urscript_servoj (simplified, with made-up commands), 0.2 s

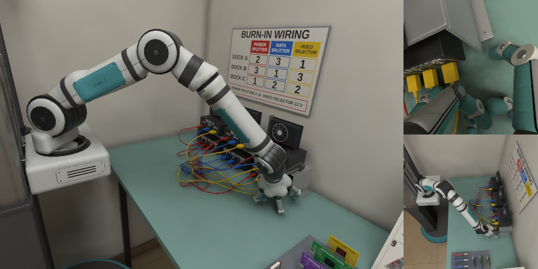R joints 41 53 83 -125 -37 -100, 663 -363 813, 55 16 -82, -78 -23 -58, 39, tips 0 28 100, 50 -16 147, 16 22 108, -16 22 108, -51 -15 145. Torso joints 633. Base. Camera 16 -758 1305, 56 75 -36, 81 -58 6
servoj([0.7157, 0.9197, 1.4529, -2.1861, -0.6373, -1.7520])
rq_move(192)
set_thumb([0.000, 0.028, 0.100])
set_index([0.050, -0.016, 0.147])
set_middle([0.016, 0.022, 0.108])
set_ring([-0.016, 0.022, 0.108])
set_little([-0.051, -0.015, 0.145])
set_torso([0.633])
set_base([0.000, 0.000, 0.0000])

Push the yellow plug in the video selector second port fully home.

servoj([0.7106, 0.9173, 1.4581, -2.1714, -0.6245, -1.7456])
rq_move(193)
set_little([-0.054, -0.032, 0.146])
set_base([0.000, 0.000, 0.0006])
